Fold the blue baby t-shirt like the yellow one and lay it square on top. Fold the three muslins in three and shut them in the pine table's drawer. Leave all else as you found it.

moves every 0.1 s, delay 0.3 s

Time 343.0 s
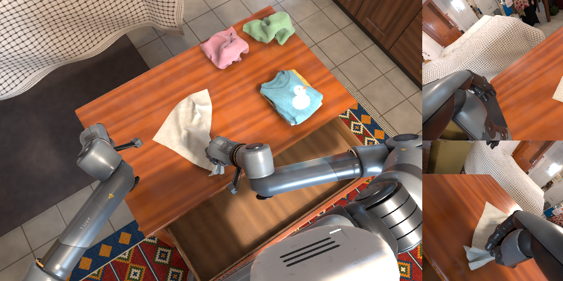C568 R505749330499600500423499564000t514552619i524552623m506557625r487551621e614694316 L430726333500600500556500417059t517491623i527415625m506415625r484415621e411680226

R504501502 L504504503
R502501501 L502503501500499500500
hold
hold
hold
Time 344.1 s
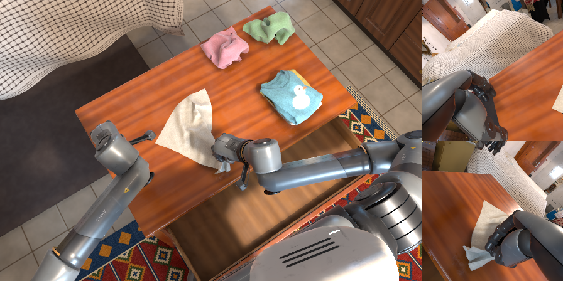C568 R508749332499600500421499561000t514552619i524552623m506557625r487551621e618690316 L435729336500600500563500423059t517491623i527415625m506415625r484415621e415685233

L524517512500490500500
L522516511500491500500e515507523
L514511506500495500500e502493517
L504504502e491480511
Le486475508
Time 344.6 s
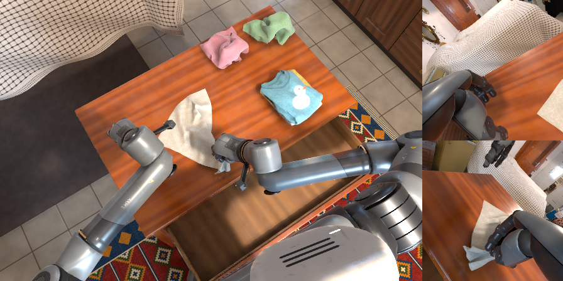C568 R508749332499600500421499561000t514552619i524552623m506557625r487551621e618690316 L446735342500600500575500434058t517490623i527416625m506416625r484416621e423692244

L500500500500500499500i500501500m500501500r500501500e488474509
L507507504500497499500e499487513
L515515508500493500500e512503517
L520521509500492500500e519512519
L520522509500492500500
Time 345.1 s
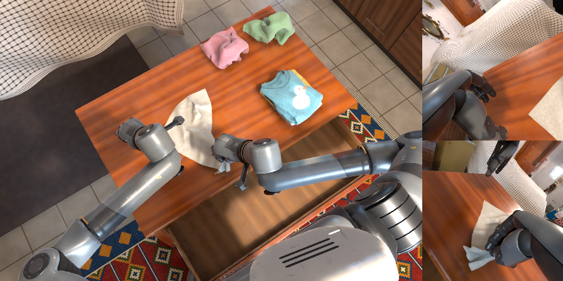C568 R508749332499600500421499561000t514552619i524552623m506557625r487551621e618690316 L449738343500600500578500437057t517490623i527416625m506416625r484416621e420683250

L518522508500492500500
L516523508500493500500
L515524507500494500500
L513525506500494500500
L511523505501495500500
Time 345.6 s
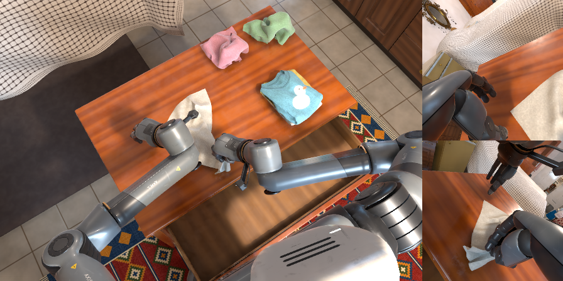C568 R508749332499600500421499561000t514552619i524552623m506557625r487551621e618690316 L458748348500600500586500449057t517490623i527417625m506417625r484417621e430688260

L509520503501497500500
L506515502500498500500e508502505
L503510501e504500504
L501505501501499500500e502499502
L501503500e500499500
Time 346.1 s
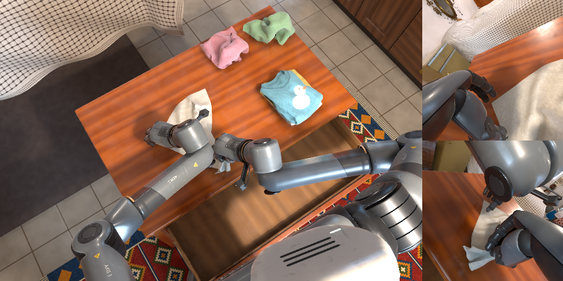C568 R508749332499600500421499561000t514552619i524552623m506557625r487551621e618690316 L465760351500600500591500458057t517490623i527417625m506417625r484417621e441694265

hold
L500501500
hold
L500502500
L500503500e497494504
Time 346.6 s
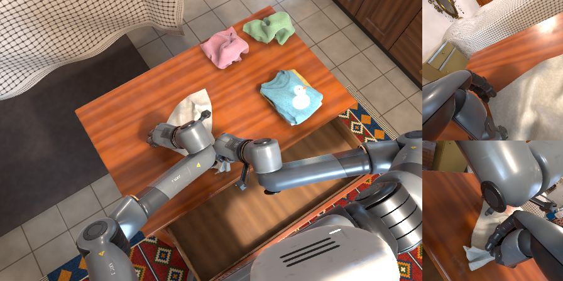C568 R508749332499600500421499561000t514552619i524552623m506557625r487551621e618690316 L466763351500600500591500459057t517490623i527417625m506417625r484417621e442694266

L500503500e495490506
L500503501e496490506
L500503500
L500504500e497494504
L500504500
L500503500
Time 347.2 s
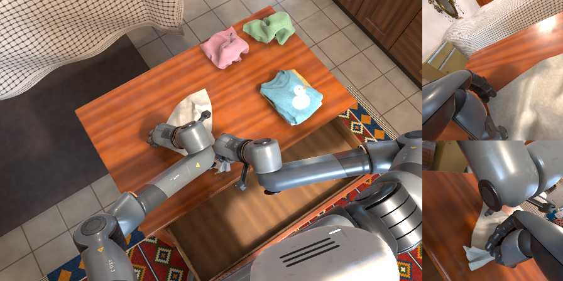C568 R508749332499600500421499561000t514552619i524552623m506557625r487551621e618690316 L466764351500600500591500459057t517490623i527417625m506417625r484417621e441691268

L500503500e499496502
L500504500t500498500i500502500m500502500r500502500
L500504500t500495500i500503500e499495503
L501504499t500499500i500501500
L502504499t500496500i500502500r500505500e498494504
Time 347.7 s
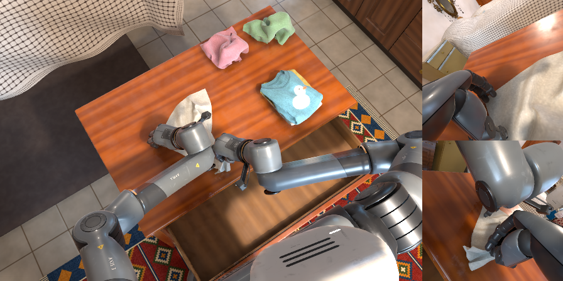C568 R508749332499600500421499561000t514552619i524552623m506557625r487551621e618690316 L466765351500600500591500459056t517490623i527417625m506417625r484417621e441690269

Lt501483498i499509499m500506499r501506500
L502504499t502471494i499517497m500509498
Lt503467491i498519496m500512498r500504500e499497501
L501503499t502476493i499515497m500511499r501507500
L501503499t501492498i499508499m500508500r501508500e499495503
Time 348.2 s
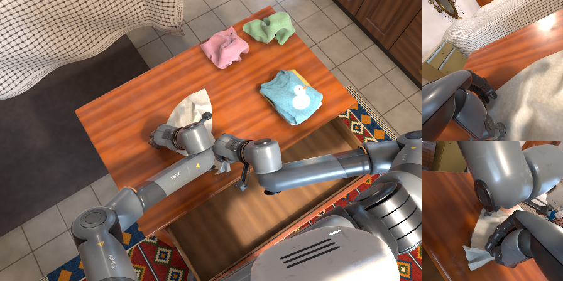C568 R508749331499600500421499561000t514552619i524552623m506557625r487551621e618690316 L467766351500600500591500459039t517479623i526425624m506421624r485423621e440687271

L502503499t499502503i500503501m500505501r501509500
Lt499506503i500501501m500503501r501507500e499494503
L502503499t499507503i500499501m500501501r500504500
Lt499511504i500496502m500499502r500500499e498494503
L502504499t499513504i501493502m500498502r500497500
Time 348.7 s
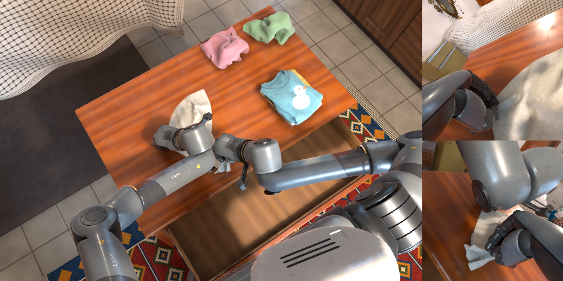C568 R508749332499600500421499561000t514552619i524552623m506557625r487551621e618690316 L467766351500600500591500459001t518456618i525440622m506435622r486434621e441686272

L502504499t499509503i500496502r500499500
Lt500503501i500498501r500504500e499496502
L502505499t500495499i500502500m500501500
L502505499t501485496i499508498m500504499r500504500
L502504499t503475490i499514495m500507497
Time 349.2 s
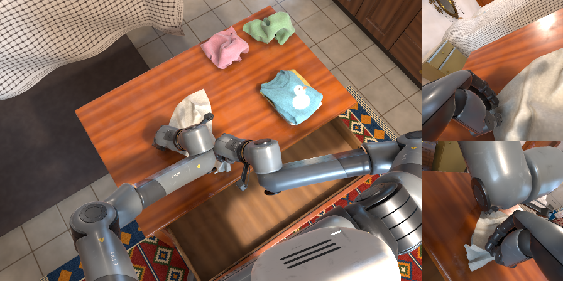C568 R508749331499600500421499561000t514552619i524552623m506557625r487551621e618690316 L468766351499600501591501459015t517468623i525437624m506434624r486435621e440684273

Rt507519490 L502504499t503475488i499515494m500508497r500502500
L502503499t503481490i499513495m500506498r500502500e499494503
L502503499r500502500
Ri499487494 L502503500t503482492m500503500r500502500e500493504
Rt507519489 L502504499t503482491i499515494m500504499r500502500
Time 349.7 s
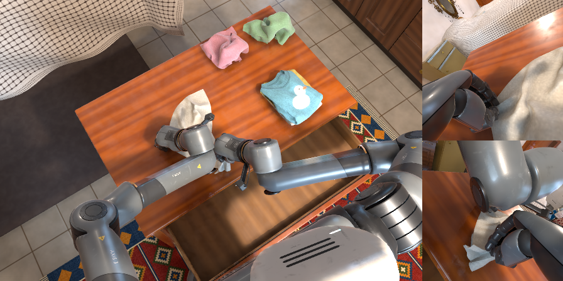C568 R508749332499600500421499561000t514552619i524552623m506557625r487551621e618690316 L469766350500600500591501459000t517454619i525442623m506442621r486440621e440683274

L502504499t503481491r500502500e500493504
Rm500489495 Li499516494m500505498r500502500
hold
Rr500499500 Lt503481490i499517494m500505499
Lr500501500
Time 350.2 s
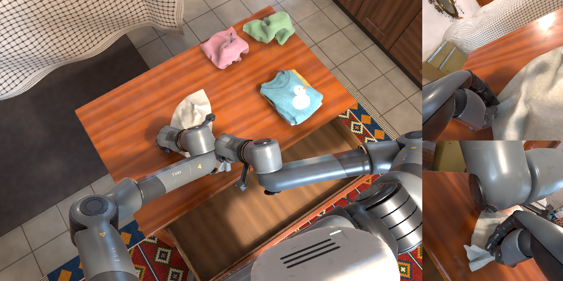C568 R508749332499600500421499561000t514552619i524552623m506557625r487551621e618690316 L469766350499600501591501459000t517453619i525441623m506442622r487443621e440680276

Lm500505498
Lt504479489i499517493m500506498r500501500
Lr500501500
R500501501 L501502499499501499500
R500500502 L500500499i499518493
R500498503 L498496499500502499500r500501500
R500497503500500499500 L497491499500502499500
R499496504 L496487499500503500500t504478489
R498494506 L495484499499504500500
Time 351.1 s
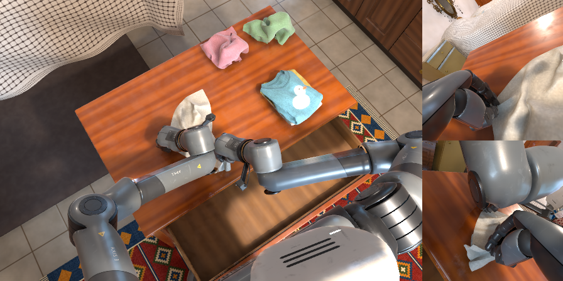C568 R508749332499600500421499561000t514552619i524552623m506557625r487550621e618690316 L469766350500600500591500459000t517454620i525442624m506444623r487445621e440679276

R498493508 L494483499499504500500
R498493508i499487494 L493483499500503500500i498519492m500507497r500501500
R498492508 L493483500500503500500t504478488e488485497
R497491508500501500500 L494483500500503500500e489485497
R496491509 L494483500500503500500e490486497
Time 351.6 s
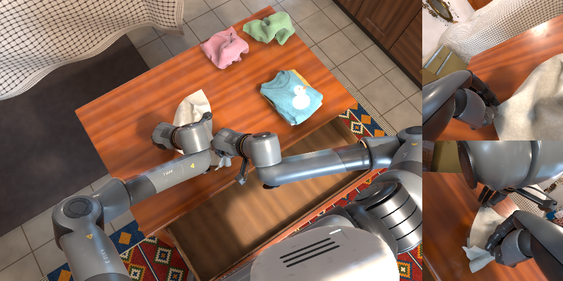C568 R508745335500600500421500561000t514552619i524552623m506557625r487550621e618688318 L467758349501600499588499453000t517453620i525442624m506443623r487446621e434674274

R495490510 L493483502500503500500
R495489511501501501500 L492483503500503501500
R494489512 L491483502500503501500
R494488512501501501500 L491483503501503501500
R493487512501501501500 L491484504501503501500
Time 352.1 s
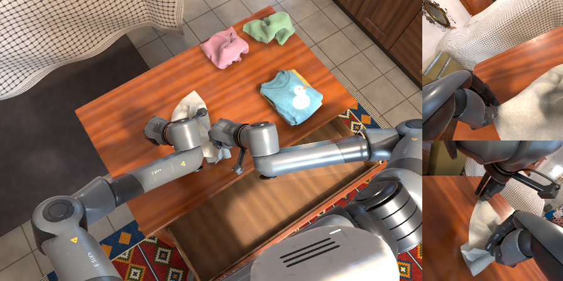C568 R506740340500600500421500562000t514552619i524552623m506557625r487550621e616686322 L463748349501600500585499448000t517453620i524442624m506443623r487447621e428667272

R493487513502501502500 L491484504501503502500
R493488514502502502500 L491483505501502502500e495485499
R493487515502502502500 L491484506501502502500
R492487514501501502500 L491485506501502502500
R492488514501501502500 L491485506502502502500
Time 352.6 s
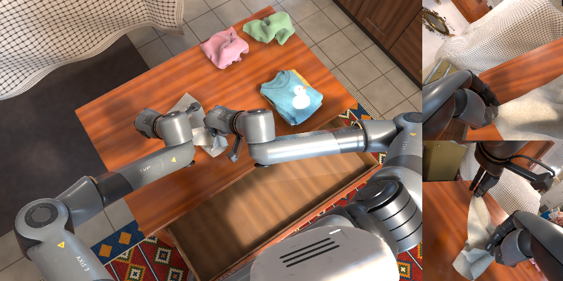C568 R502733347498600502423497563000t514552619i524552623m506557625r487550621e614684325 L458738351498600501582502443000t517453620i524442624m506443623r487447621e424662270

R492487514502502502500e493493509 L491485505502502502500
R492488514502502502500e493494508 L491486505501502502500
R492489514 L492487506501502502500
R492489514502501501500 L493488506502502502500
R492490514502502502500 L493488505
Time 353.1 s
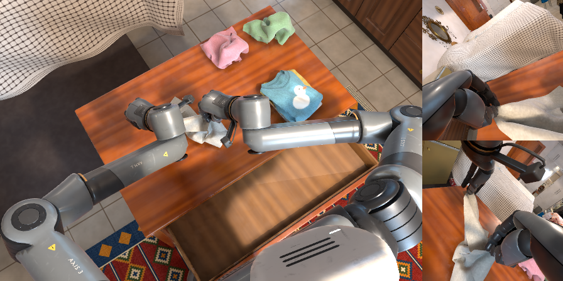C568 R498725355494600505425492566000t514552619i524552623m506557625r487550621e610682328 L453729355495600504580507440000t517453620i524442624m506443623r487447621e422656269

R492490514 L493488505501501501500
R492491514501501501500 L493489505501501502500
R492491514502502502500 L493490505501501502500
R492491514 L493490505501502501500
R491491514502501501500 L494489505501502501500e498491499
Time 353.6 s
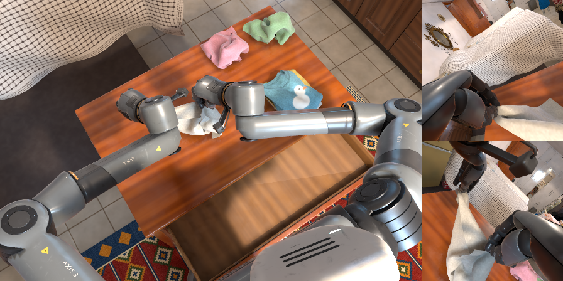C568 R494719363492599508427489567000t514552619i524552623m506557625r487550621e606681332 L449722358492599507578511438000t517453620i524442624m506443623r487447621e420653268

R491491514502501501500 L494489505502501502500e499491500
R491491514501501502500 L493490505e499492499
R492491515501502502500 L493490506501501501500
R492492515502502502500 L494491506501501501500
R491493515 L494491505502501502500
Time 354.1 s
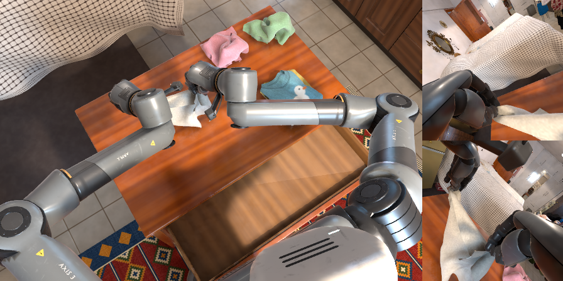C568 R489713371490599511429485569000t514552619i524552623m506557625r487550621e601681335 L445715361489599509576514436000t517453620i524442625m506443623r487447621e420649267

R490492515502501501500 L494491505502501502500
R491492515502502502500 L494491506501501501500
R491493515 L494492506501501501500
R491494515501501501500 L495493506502501502500
R491493515502502502500 L495493506
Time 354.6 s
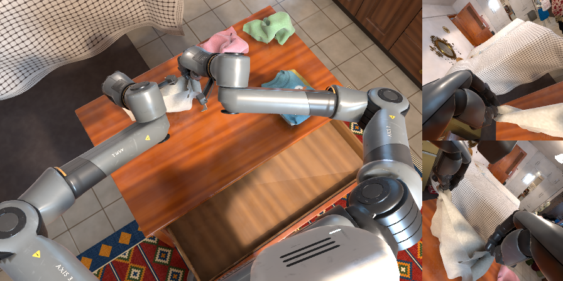C568 R484708380487598514431481570000t514552619i524552623m506557625r487550621e595680337 L441710364486598512574518435000t517453620i524442625m506443623r487447621e419647266

R491494514 L495494506501500501500
R492495512501501501500 L496495505501500501500
R494496510501501501500 L496496504501500501500
R495497507501501501500e495495504 L497497503501500501500
R497498505 L499498502
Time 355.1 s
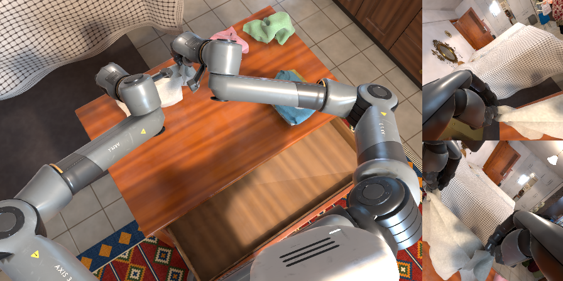C568 R479704388485597516434478571000t514552619i524552623m506557625r487550621e589679340 L438705368484598514573521435000t517453620i524442624m506443623r487447621e419646267

R499500503
hold
R500501500501500500500
hold
hold
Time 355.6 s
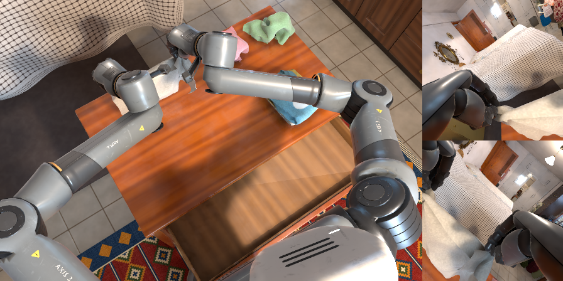C568 R476703392484597517435476572000t514552619i524552623m506557625r487550621e586678341 L437703370483597515573523435000t517453620i524442624m506443623r487447621e420645267

hold
hold
hold
hold
hold
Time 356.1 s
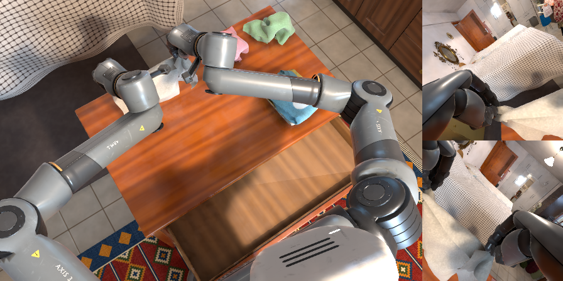C568 R476703392484597518435476572000t514552619i524552623m506557625r487550621e586678341 L437704370483597515573523435000t517453620i524442624m506443623r487447621e420645267

hold
hold
hold
hold
hold
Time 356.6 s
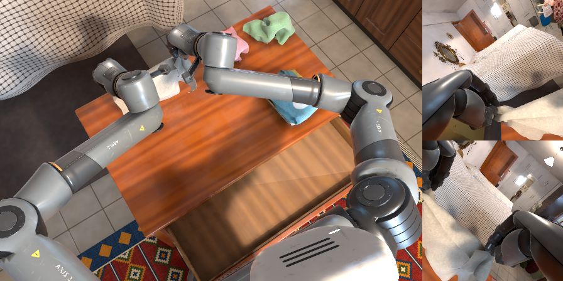C568 R476703392484597518435476572000t514552619i524552623m506557625r487550621e586678341 L437704370483597515573523435000t517453620i524442624m506443623r487447621e420645267

hold
hold
hold
hold
hold
